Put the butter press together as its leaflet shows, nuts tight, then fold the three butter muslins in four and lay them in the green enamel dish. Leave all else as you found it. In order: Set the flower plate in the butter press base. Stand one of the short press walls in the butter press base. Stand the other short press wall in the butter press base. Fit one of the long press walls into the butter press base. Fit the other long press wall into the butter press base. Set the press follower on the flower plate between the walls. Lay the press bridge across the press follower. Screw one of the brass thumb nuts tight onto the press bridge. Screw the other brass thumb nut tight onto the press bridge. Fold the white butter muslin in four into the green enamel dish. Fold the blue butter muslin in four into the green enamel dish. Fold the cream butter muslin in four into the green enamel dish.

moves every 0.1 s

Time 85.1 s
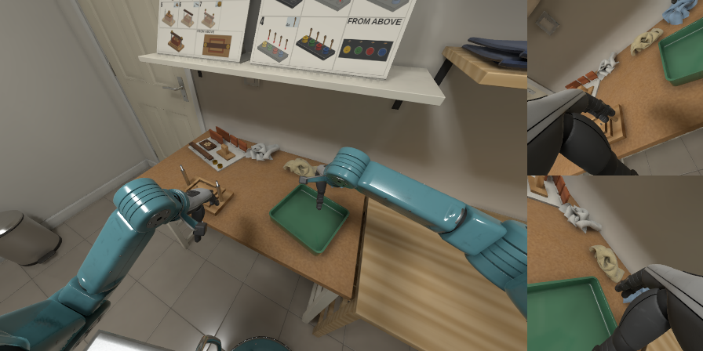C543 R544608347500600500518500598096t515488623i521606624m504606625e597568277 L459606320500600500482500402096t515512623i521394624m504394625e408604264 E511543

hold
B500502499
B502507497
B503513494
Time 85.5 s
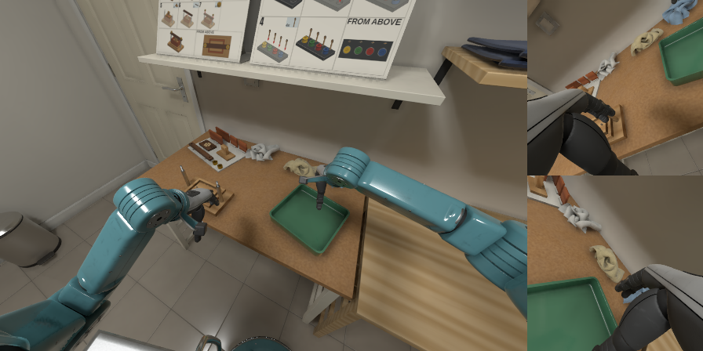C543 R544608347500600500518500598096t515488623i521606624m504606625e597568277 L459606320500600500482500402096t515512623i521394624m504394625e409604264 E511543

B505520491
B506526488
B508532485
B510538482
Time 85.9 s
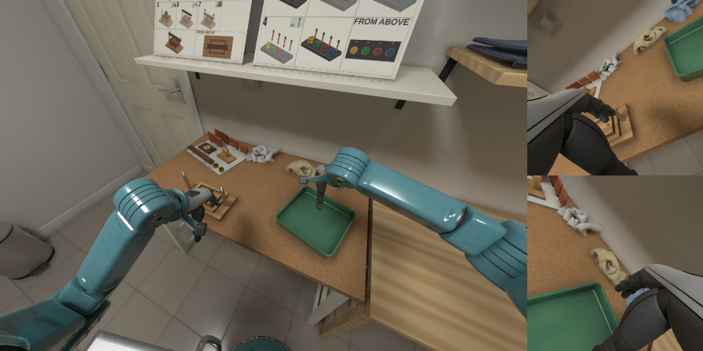C543 R544608347500600500518500598096t515488623i521606624m504606625e599568277 L459606320500600500482500402096t515512623i521394624m504394625e410604263 E511543

B511544480
B512549478
B513553476
B514556474
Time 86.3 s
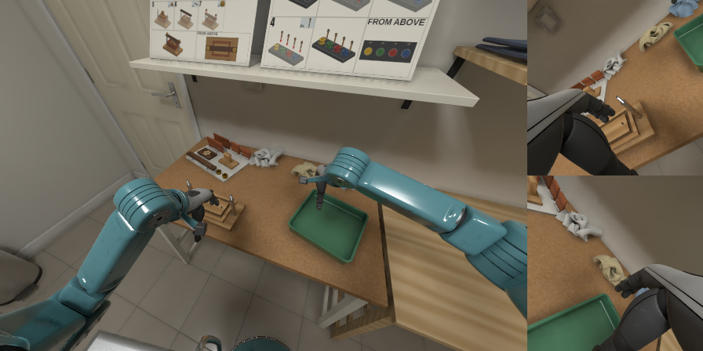C543 R544608347500600500518500598096t515488623i521606624m504606625e600568276 L459606320500600500482500402096t515512623i521394624m504394625e411604262 E511543

B516560472
B517563470
B517565469
B517567469
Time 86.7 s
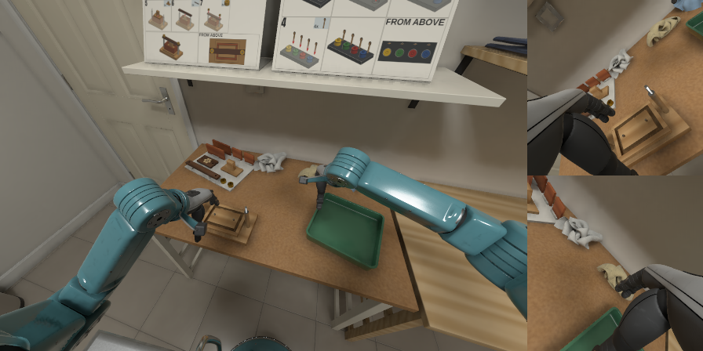C543 R544608347500600500518500598096t515488623i521606624m504606625e600568276 L459606320500600500482500402096t515512623i521394624m504394625e411604261 E511543

B518568469
B518569468
B518569468
B518568468
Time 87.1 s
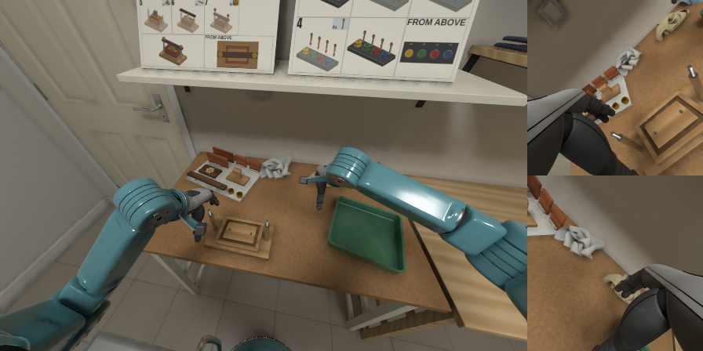C543 R544608347500600500518500598096t515488623i521606624m504606625e600568276 L459606320500600500482500402096t515512623i521394624m504394625e411604261 E511543

B518566469
B517564470
B516562472
B515559473
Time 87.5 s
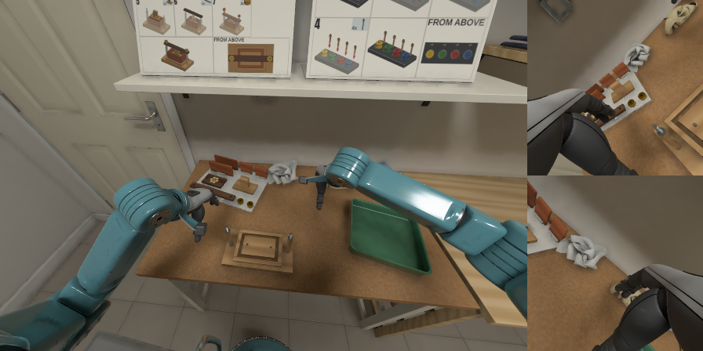C543 R544608347500600500518500598096t515488623i521606624m504606625e600568276 L459606320500600500482500402096t515512623i521394624m504394625e411604262 E511543

B514555474
B513550476
B512546479
B510541481
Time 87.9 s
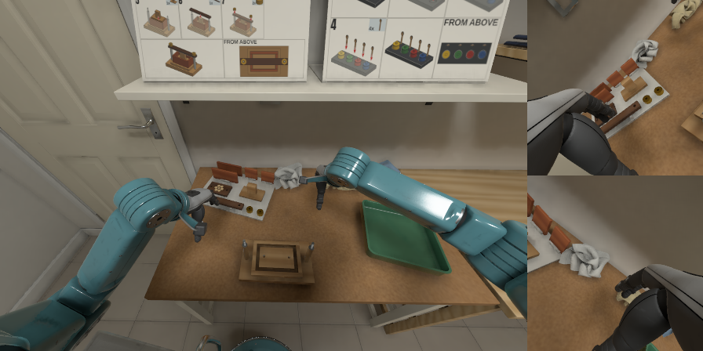C543 R544608347500600500518500598096t515488623i521606624m504606625e599568276 L459606320500600500482500402096t515512623i521394624m504394625e410604262 E511543

B508536483
B507530486
B506524489
B504517492
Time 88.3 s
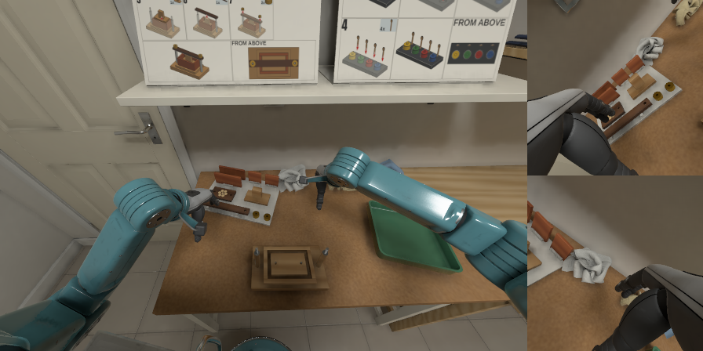C543 R544608347500600500518500598096t515488623i521606624m504606625e598568276 L459606320500600500482500402096t515512623i521394624m504394625e409604263 E511543

B503511495
hold
hold
hold
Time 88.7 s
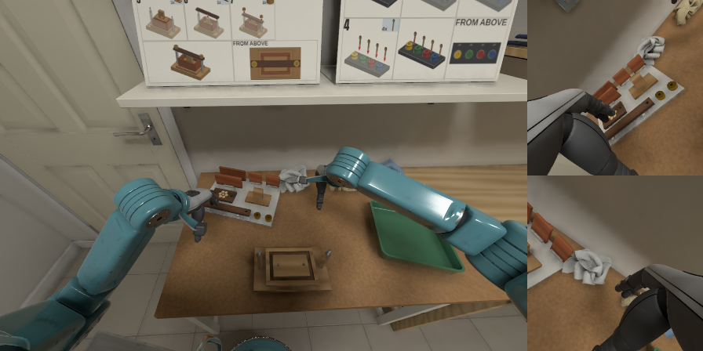C543 R544608347500600500518500598096t515488623i521606624m504606625e597568277 L459606320500600500482500402096t515512623i521394624m504394625e408604264 E511543

hold
hold
R503500496500497500500 L499501505t500498501i500502501m500502500
R507499492500494500500 L499503511t500493501i500507501m500508500
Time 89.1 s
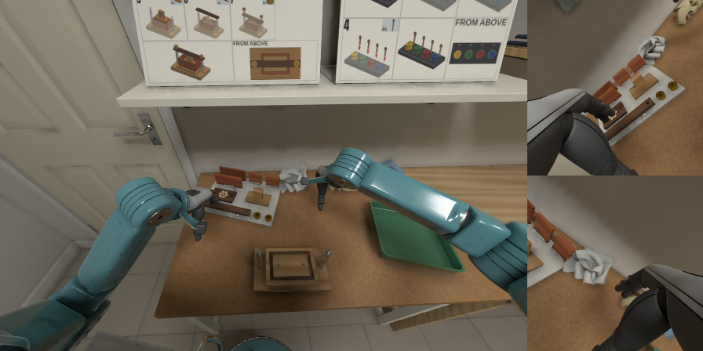C543 R545608346500600500515500599096t515488623i521606624m504606625e598568276 L459607321500600500482500402096t515511623i521396625m504395625e408604264 E511543

R510499487500491500500 L498505518500501500500t500489501i500511501m500512500
R513499484500488500500 L497506524t500493500m500512500
R516499481500485500500 L497507528t500495500i500504500m500505500
R518499479500484500500 L497507530500501500500
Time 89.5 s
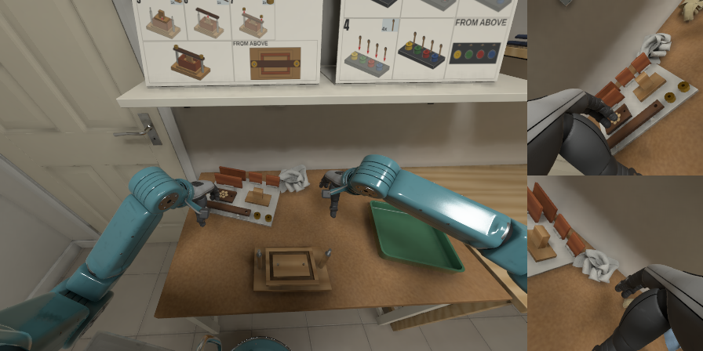C543 R551607339500600501496499600096t515488623i521606624m504606625e607567269 L458609332500600499481499402080t515501624i521406625m504407625e409602267 E511543

R518499477500484500500 L497507532t500490501i500506501m500502500
R518498477499484500500 L496508532501501500500t500497500i500502500m500502500
R518498478499483500500 L496509532501501500500t500495500i500502500
R519499478499483501500 L496508532501501500500t500502499i500499499
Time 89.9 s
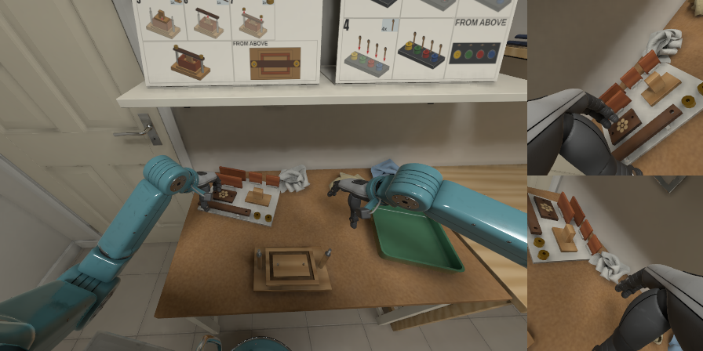C543 R559607329501600500472500596096t515488623i521606624m504606625e618564257 L456613346500600500479500402072t515495625i521409626m504408625e410601273 E511543

R519500478499484501500 L497508531t500502500
R518499478500484500500 L497508531500501500500
R518498478500483500500 L497508531
R518499478500483500500 L496508532501501500500
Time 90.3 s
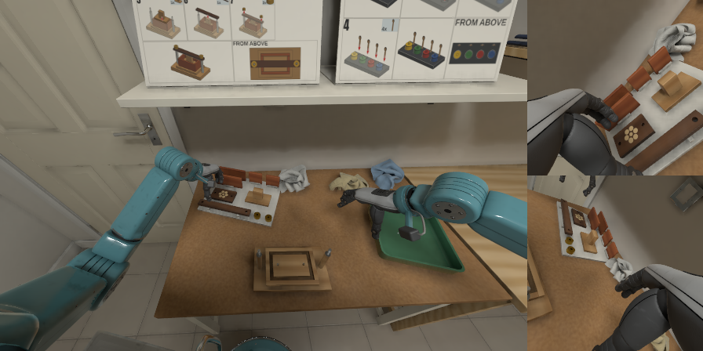C543 R567606319500600500449500586096t515488623i521606624m504606625e626559245 L455616359500600499478499402075t515498624i521408625m504408625e413598279 E511543

R519499478499483500500 L496508532501501500500
R518499477499483500500 L496509531501501500500
R518499478500484500500 L497512529501501500500
R518499478500484500500 L498516527
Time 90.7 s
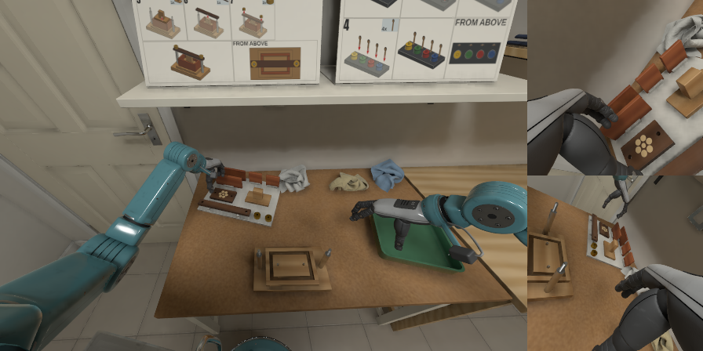C543 R575606310500600500430500572096t515488623i521606624m504606625e631554235 L453621372500600500476500403075t515498625i521408625m504408625e417594286 E511543

R516498481500486500500 L499517521500501500500
R513499485500488500500 L500517515
R510499488499491500500 L501515509
R507500492499493500500 L500511505
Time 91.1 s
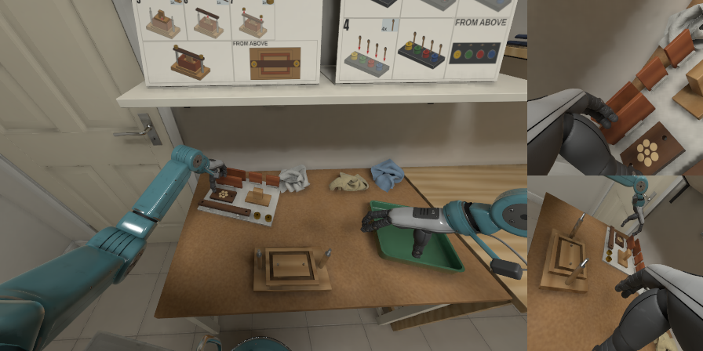C543 R580605303500600500420500559096t515488623i521606624m504606625e633551228 L453628378500600499476499403075t515498625i521408625m504408625e420593289 E511543

R504500496 L500506502
hold
hold
hold
Lt502485500i500497501m500493500
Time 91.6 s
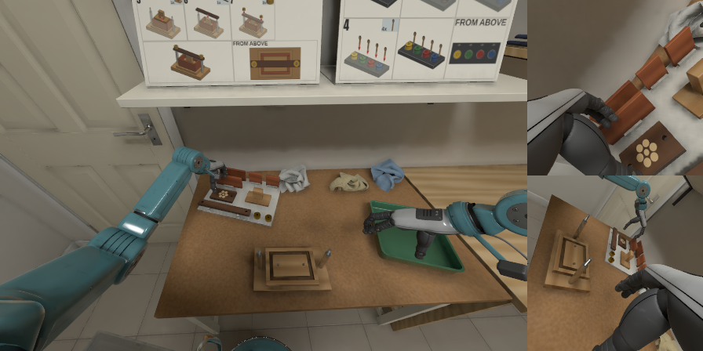C543 R580605303500600500418500558096t515488623i521606624m504606625e633551227 L453629378500600500476500403074t515498625i521408625m504408625e421593289 E511543

Lt502484500
Li500496500
Li500496500
hold
Li500498500
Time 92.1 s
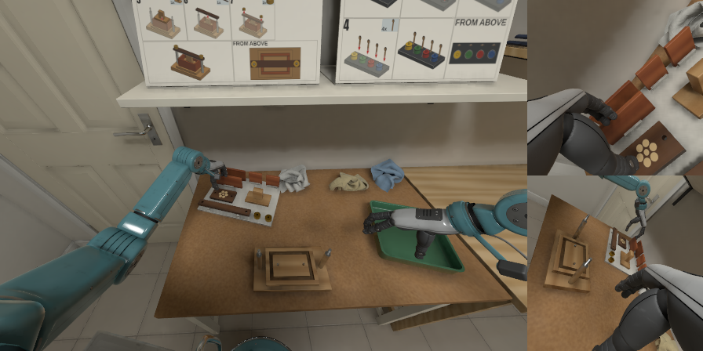C543 R580605303500600500418500558096t515488623i521606624m504606625e633551227 L453629378500600500476500403066t517482625i521401626m504402625e421593289 E511543

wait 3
L501502497
L502505494
L501509493501500500500
L501512494
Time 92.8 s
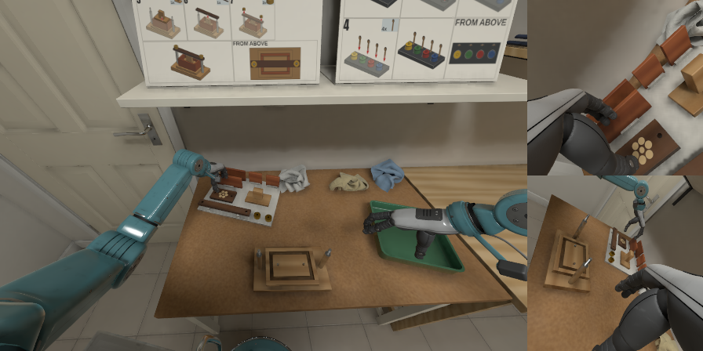C543 R580605303500600500418500558096t515488623i521606624m504606625e633551227 L454631376500600500476500403066t517482625i521401626m504402625e420595287 E511543

L501517496
L501519498
L500518499
L500515500
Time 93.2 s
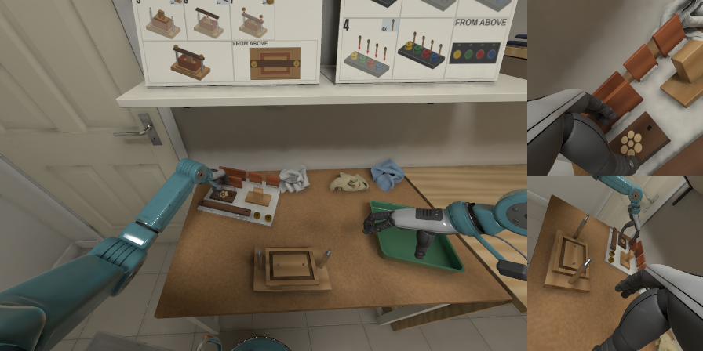C543 R580605303500600500418500558096t515488623i521606624m504606625e633551227 L454638375500600500476500403066t517482625i521401626m504402625e421597285 E511543

L500512500
L500508500
L500504500
hold
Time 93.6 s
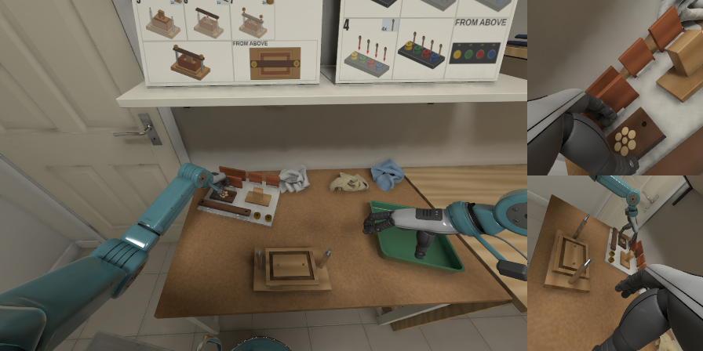C543 R580605303500600500418500558096t515488623i521606624m504606625e633551227 L454642375500600500476500403066t517482625i521401626m504402625e421597284 E511543

hold
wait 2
L499501500
L499503500
L500504500
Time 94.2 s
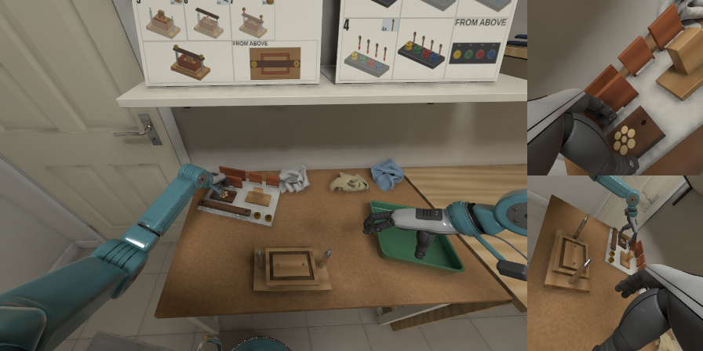C543 R580605303500600500418500558096t515488623i521606624m504606625e633551227 L454643375500600500476500403066t517482625i521401626m504402625e421598284 E511543

L500504500
L500505500
L500505500499501500500
L500505500
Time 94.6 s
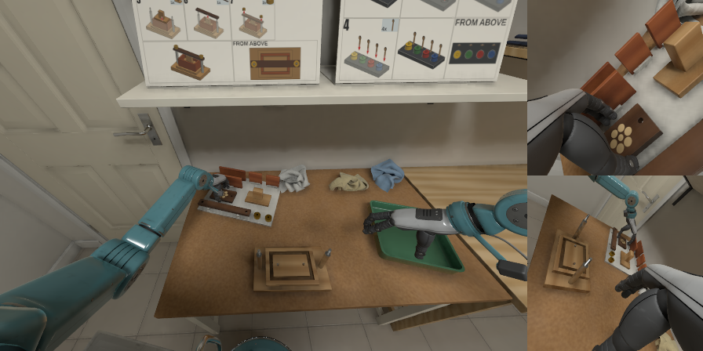C543 R580605303500600500418500558096t515488623i521606624m504606625e633551227 L454645375500600500475500403066t517482625i521401626m504402625e422598284 E511543

L500505501
L500505500
L500503500
L500502500
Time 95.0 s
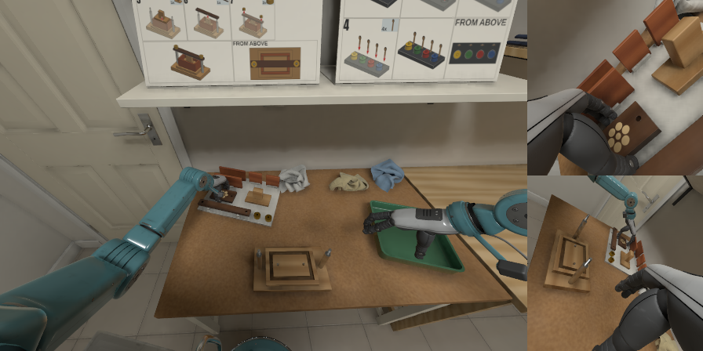C543 R580605303500600500418500558096t515488623i521606624m504606625e633551227 L454646375500600500475500403066t517482625i521401626m504402625e422598284 E511543

hold
L500501500
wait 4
L501501500
L501501500500499500500
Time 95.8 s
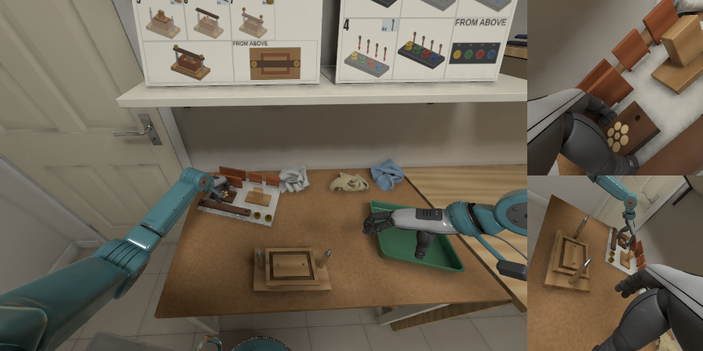C543 R580605303500600500418500558096t515488623i521606624m504606625e633551227 L454647375500600500475500403066t517482625i521401626m504402625e422598284 E511543

L500501500
hold
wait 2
Lt501491500i500506501m500515500
Lt502484500i500507501
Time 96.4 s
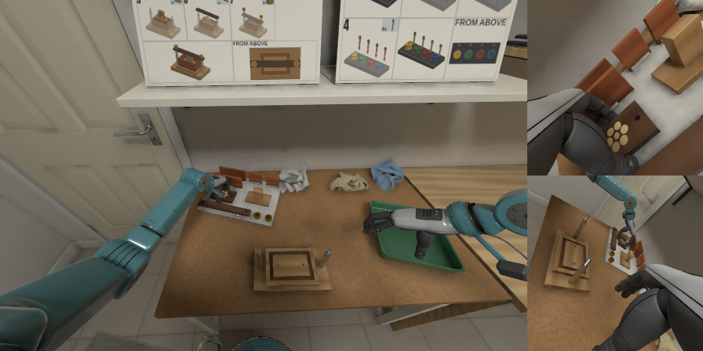C543 R580605303500600500418500558096t515488623i521606624m504606625e633551227 L454647375500600500476500403062t518481625i521403626m504404625e422598284 E511543

Li500507501m500515499
Lt501479497i500505500m500515498
Lt501476496i500505500
Lt500476495
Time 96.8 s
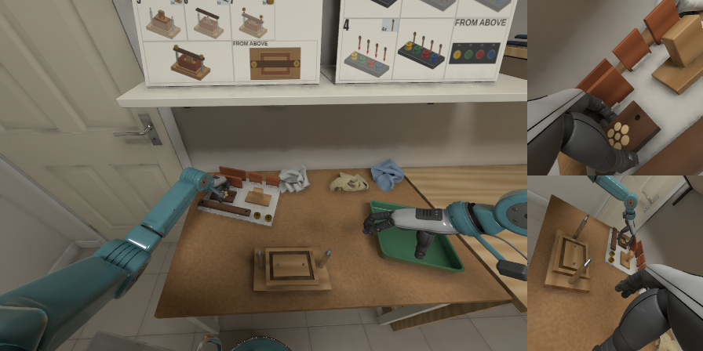C543 R580605303500600500418500558096t515488623i521606624m504606625e633551228 L454647375500600500476500403055t519477626i521407626m503409625e422598284 E511543

hold
Lt499477495
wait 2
L500495499
L500487499
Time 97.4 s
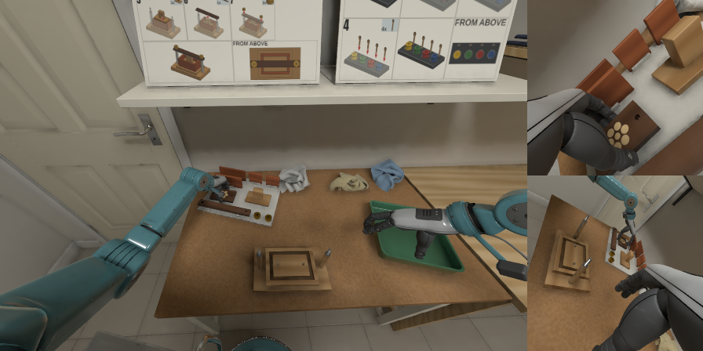C543 R580605303500600500418500558096t515488623i521606624m504606625e633551227 L454646375500600499476499403054t519476627i521406626m503408625e422598284 E511543

L500477499
L501470498
L505467495
L512468492500499500500
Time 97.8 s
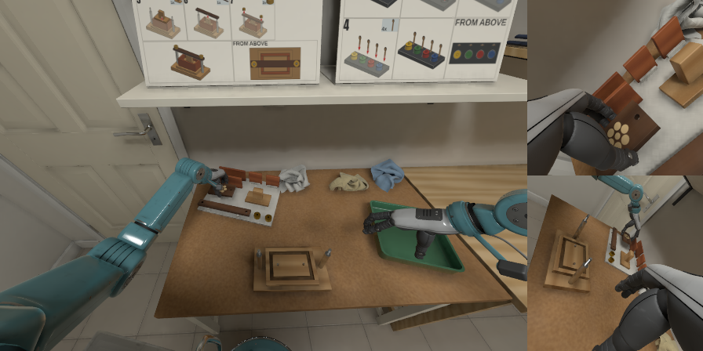C543 R580605303500600500418500558096t515488623i521606624m504606625e633551227 L454635374500600500476500403054t519476627i521406626m503408625e420597285 E511543

L522477488500498500500
L531488484500497500500
L535496481500497500500
L536498481500497500500
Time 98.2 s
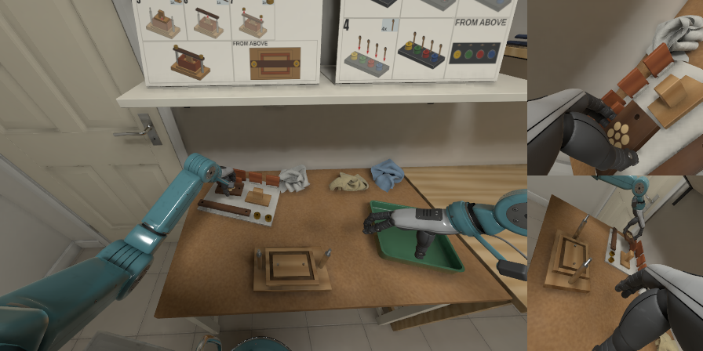C543 R580605303500600500418500558096t515488623i521606624m504606625e633551227 L466628367500600500480500402054t519476627i521406626m503408625e425599284 E511543

L535499482500497500500
L535499482500497500500
L535499481500497500500
L536499481500498500500e516503499
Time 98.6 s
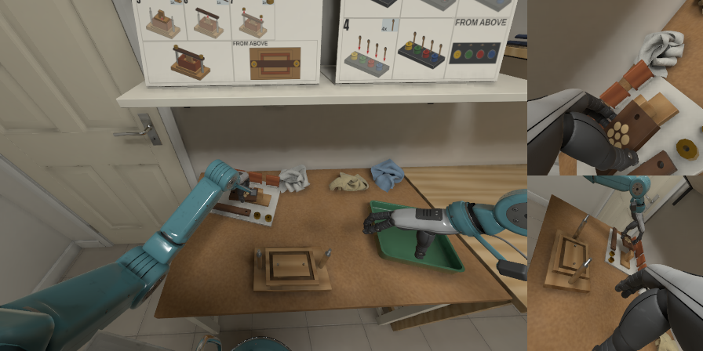C543 R580605303500600500418500558096t515488623i521606624m504606625e633551227 L481628360500600500484500401054t519476627i521406626m503408625e434602281 E511543

L536499481500498499500e509498504
L535499482500497499500e507494508
L534499482500497500500e509493510
L535499481500497500500e515495507
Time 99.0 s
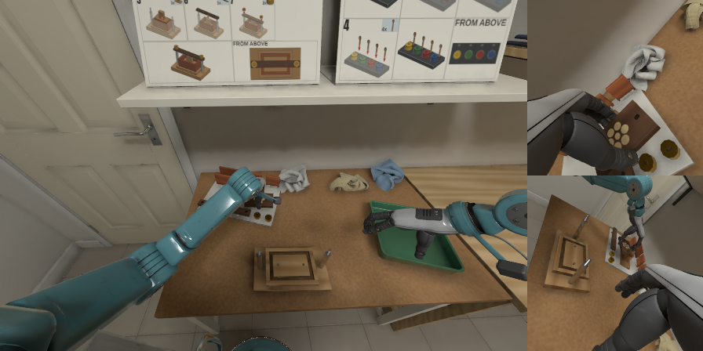C543 R580605303500600500418500558096t515488623i521606624m504606625e633551228 L496627352500600501488501401054t519476627i521406626m503408625e438601284 E511543

L534499480500497500500e521499501
L533500478499497500500e524502496
L530500474
L527500471500498500500
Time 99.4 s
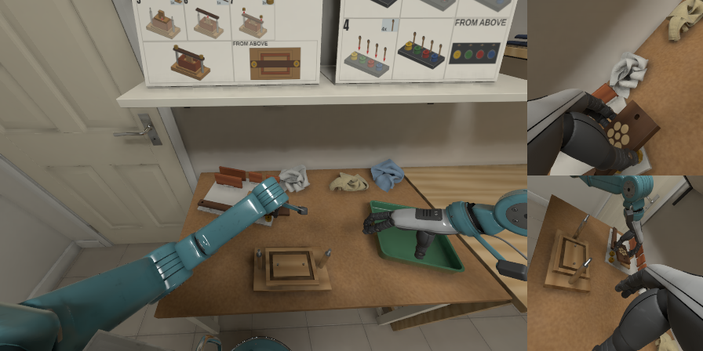C543 R580605303500600500418500558096t515488623i521606624m504606625e633551227 L510627342500600500492500400054t519476627i521406626m503408625e447601283 E511543

L522500468
L518501465500499500500
L514501463
L509502462500499500500
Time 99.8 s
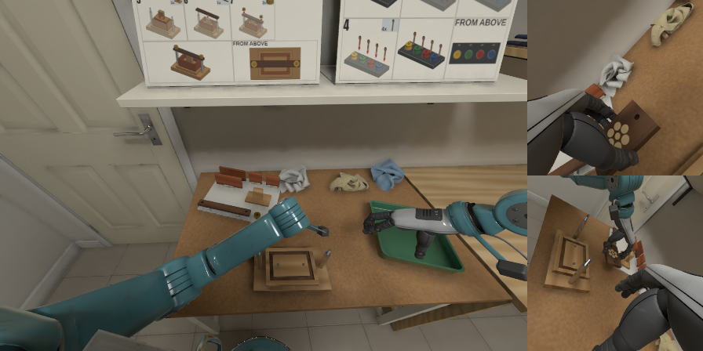C543 R580605303500600500418500558096t515488623i521606624m504606625e633551227 L518627327500600501494501400054t519476627i521406626m503408625e453604277 E511543

L505503461
L503503460e499509483
L502503460e498508484
L501503462
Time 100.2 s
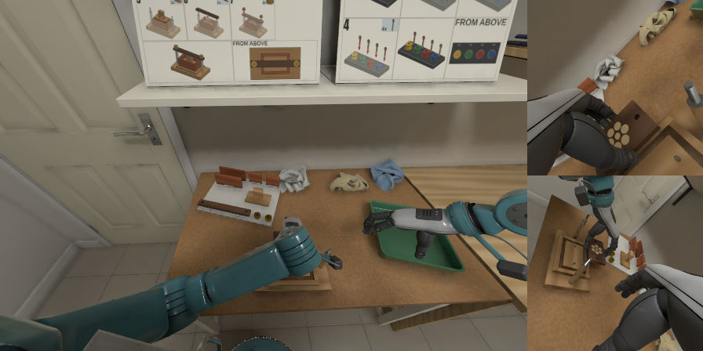C543 R580605303500600500418500558096t515488623i521606624m504606625e633551227 L520628310500600501495501400054t519476627i521406626m503408625e453608269 E511543

L502507469
L502511477
L501514487
L500513495
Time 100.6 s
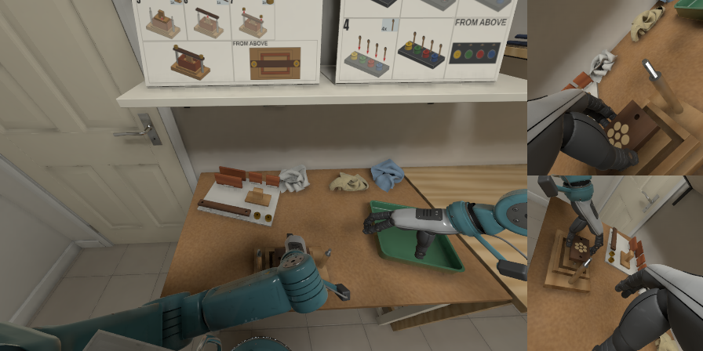C543 R580605303500600500418500558096t515488623i521606624m504606625e633551227 L521632300500600501495501400054t519476627i521406626m503408625e452611263 E511543

L499508499499500500500
hold
L500500500
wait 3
L500501500
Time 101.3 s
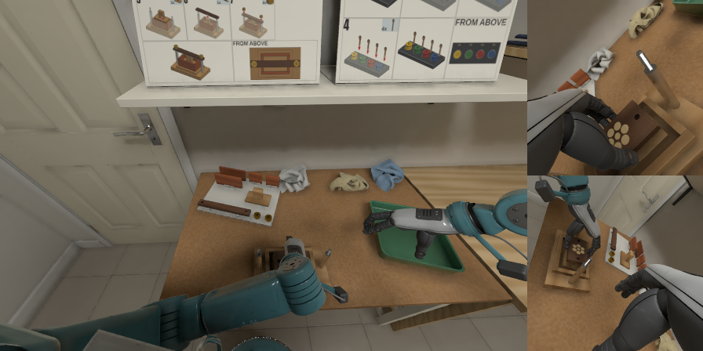C543 R580605303500600500418500558096t515488623i521606624m504606625e633551227 L521635300500600500495500400054t519476627i521406626m503408625e451611262 E511543

L500502500499500500500
L500502500498499501500
L500502501
L500503501498499501500
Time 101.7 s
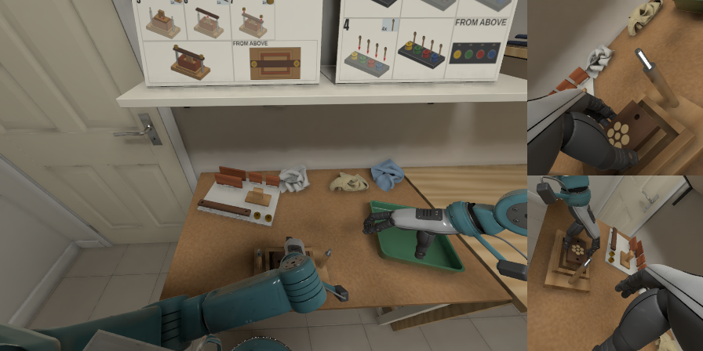C543 R580605303500600500418500558096t515488623i521606624m504606625e633551227 L521636300499600498496498400054t519476627i521406626m503408625e452611262 E511543

hold
L500502500499500500500
L500502500499500500500
hold
